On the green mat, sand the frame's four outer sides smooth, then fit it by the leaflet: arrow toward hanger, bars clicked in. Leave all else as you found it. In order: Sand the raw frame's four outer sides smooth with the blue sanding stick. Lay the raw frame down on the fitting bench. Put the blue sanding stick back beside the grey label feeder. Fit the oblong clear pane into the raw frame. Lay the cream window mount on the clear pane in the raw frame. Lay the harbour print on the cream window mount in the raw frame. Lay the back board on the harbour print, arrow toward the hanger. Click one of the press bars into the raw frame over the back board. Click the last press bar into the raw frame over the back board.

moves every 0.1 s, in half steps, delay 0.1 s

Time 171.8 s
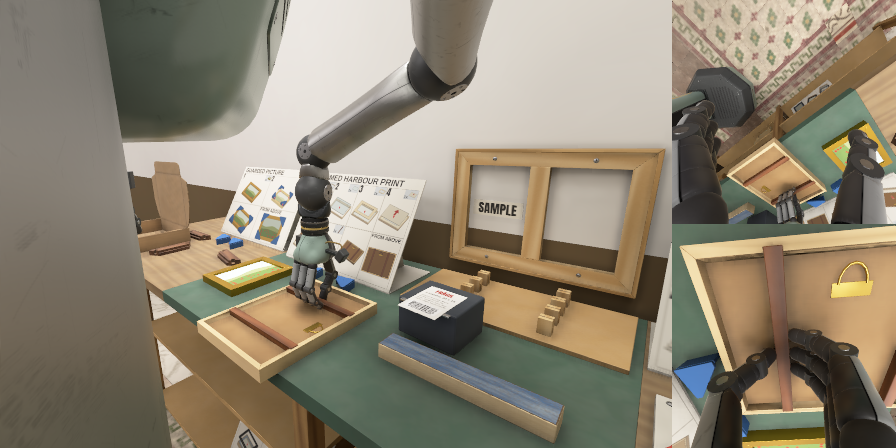C514 R492585423501600500431501428014t500482645i523513647m500514646r477513647e545476388 L396547406498600501497499600126t500584640i523418642m500417642r477418642e351449354

R501500498i500501500m500495501r500501500
Rt500507498i500496499m500498499r500496499
Rt500519492i500489496m500491495r500489496
Rt500529484i500483493m500485492r500483493
Rt500531482i500482492m500483492r500482492
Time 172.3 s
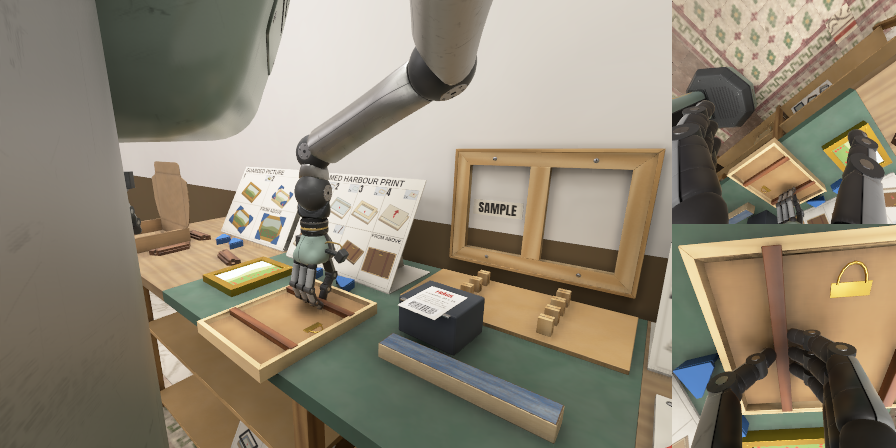C514 R492586423501600500431501428011t500483645i523512647m500512647r477511646e545476388 L396547406498600501497499600126t500584640i523418642m500417642r477418642e351449354

Rm500483492
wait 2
R500498492500506500500
R498498485500514500500
R497496476500520500500
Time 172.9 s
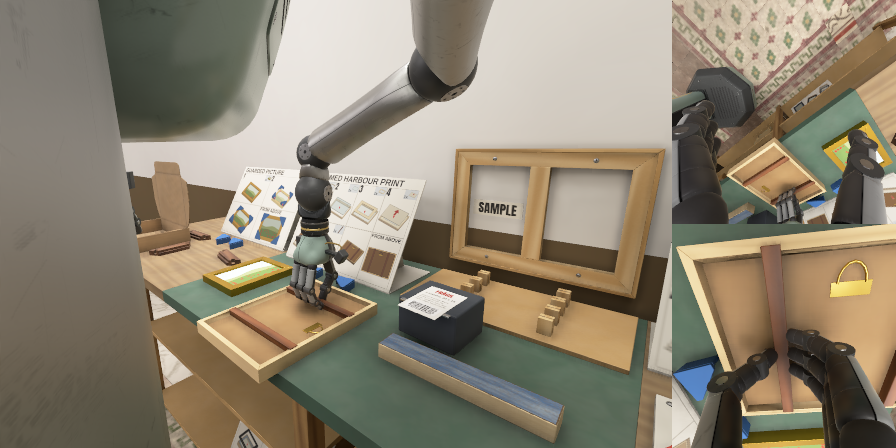C514 R492586422500600500428500430010t500484644i523511646m500511646r477511646e545476388 L396547406498600501497499600126t500584640i523418642m500417642r477418642e351449354

R496496470500526500500
R497496466501532498500
R498496464501534498500
R498496464500538500500
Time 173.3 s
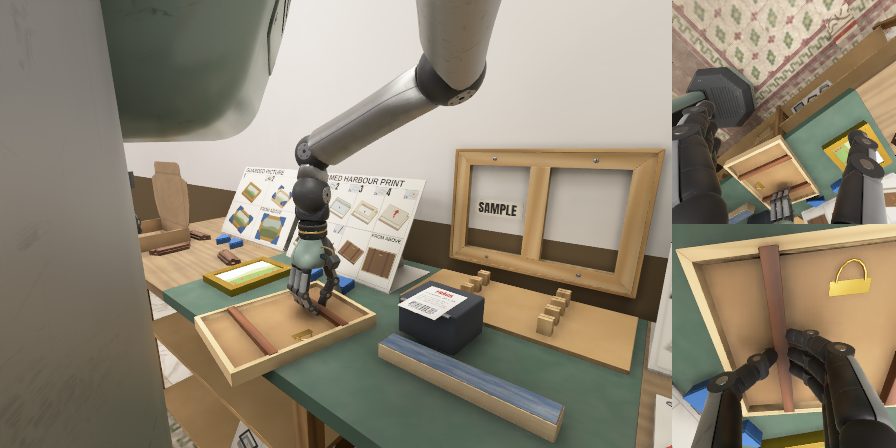C514 R492586416501600500416501446010t500484644i523511646m500511646r477512646e548478386 L396547406498600501497499600126t500584640i523418642m500417642r477418642e351449354

R498498464500538500500
R498498464500538500500
R499496468500540500500
R504496472498540499500e505504497
